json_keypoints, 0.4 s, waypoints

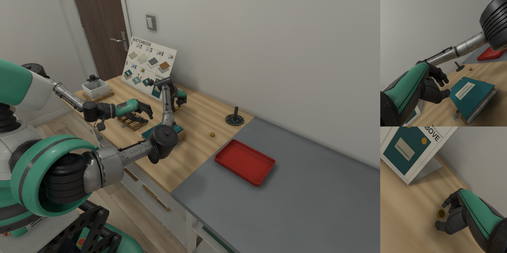R 733 -144 15, 0 0 -100, 100 -4 0, 25, tips 15 19 125, 15 74 125, 6 43 74, -10 41 66, -21 39 60. L 473 -154 118, 48 -44 -76, -56 51 -65, 13, tips 15 -33 124, 24 -61 125, 6 -60 125, -10 -40 66, -22 -39 60. Base. Camera -67 -630 638, 69 35 -63, 44 -90 -1
{"right": {"points": [733.0, -144.8, 135.2, 710.4, -143.5, 15.2, 755.2, -145.1, 15.1], "thumb": [14.9, 19.1, 124.6], "index": [15.3, 74.5, 125.4], "middle": [6.1, 43.3, 74.3], "ring": [-9.6, 40.6, 66.2], "little": [-21.4, 39.0, 59.8]}, "left": {"points": [414.8, -101.3, 208.9, 463.7, -145.5, 107.3, 482.1, -162.2, 128.7], "thumb": [15.2, -33.0, 124.5], "index": [24.2, -61.2, 124.8], "middle": [5.8, -60.5, 125.1], "ring": [-10.2, -40.2, 65.8], "little": [-21.5, -38.8, 59.6]}, "base": [0.0, 0.0, 0.000]}

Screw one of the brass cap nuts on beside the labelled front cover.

{"right": {"points": [731.1, -144.0, 135.4, 713.6, -143.8, 15.4, 749.2, -145.1, 15.5], "thumb": [14.9, 26.2, 124.6], "index": [15.3, 69.5, 125.3], "middle": [6.0, 43.3, 75.0], "ring": [-9.7, 40.6, 66.2], "little": [-21.1, 39.6, 59.5]}, "left": {"points": [414.8, -101.3, 208.9, 463.7, -145.5, 107.3, 482.2, -162.2, 128.8], "thumb": [15.3, -32.8, 124.5], "middle": [5.7, -60.4, 125.0], "little": [-21.3, -38.7, 59.7]}, "base": [0.0, 0.1, 0.000]}
